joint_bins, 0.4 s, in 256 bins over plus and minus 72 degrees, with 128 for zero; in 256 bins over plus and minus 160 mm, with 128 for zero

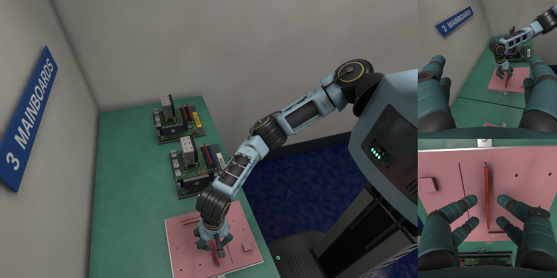R joints 48 11 -54 69 43 -95 44, 526 -72 62, 0 0 -100, 100 -3 0, 26, tips 19 -21 131, 19 21 131, -19 22 131, -19 -21 130. L joints 10 33 28 123 -73 86 -147, 425 226 417, 38 -91 -18, -88 -30 -36, 112, tips 19 66 131, 19 -66 131, -19 -66 131, -19 66 131. Torso joints 790. Base. Camera 611 205 813, -18 -67 -72, -96 27 -1

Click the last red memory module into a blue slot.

128 128 128 127 128 128 127 60 128 128 128 128 128 128 128 128 128 128 128 128 128 128 128 128 128 128 128 255 128 128 128 128 128 128 128 128 128 128 128 128 128 128 128 128
